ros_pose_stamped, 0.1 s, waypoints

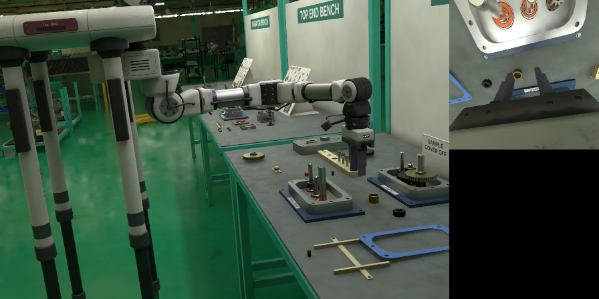R 753 -276 913, -1 0 -100, 0 100 0, 43. Base. Camera 219 -1480 1309, 13 96 -23, 98 -15 -9
pose: {position: {x: 0.7533, y: -0.2758, z: 0.9132}, orientation: {x: 0.000, y: -1.000, z: 0.001, w: 0.003}}
gripper: {position: 0.0431}
base: {forward: 0.0000, left: 0.0000, turn_left: 0.000}

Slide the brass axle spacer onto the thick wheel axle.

pose: {position: {x: 0.7820, y: -0.2976, z: 0.8932}, orientation: {x: -0.001, y: -1.000, z: 0.000, w: 0.000}}
base: {forward: 0.0001, left: 0.0001, turn_left: 0.000}
